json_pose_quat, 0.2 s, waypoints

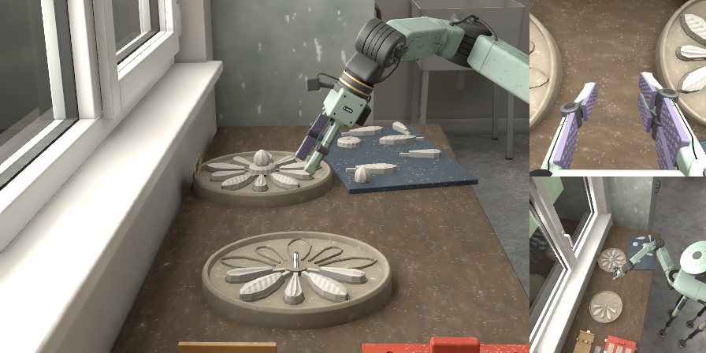R 714 165 127, 48 17 -86, 39 -92 4, 50. Base. Camera 268 1576 582, 34 -89 -31, -94 -35 -3
{"arm": {"position": [0.714, 0.165, 0.127], "rotation": [0.035, -0.945, -0.195, -0.261], "gripper": 0.050}, "base": [0.000, 0.000, 0.000]}

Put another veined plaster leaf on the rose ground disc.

{"arm": {"position": [0.709, 0.092, 0.127], "rotation": [-0.002, -0.947, -0.192, -0.257]}}
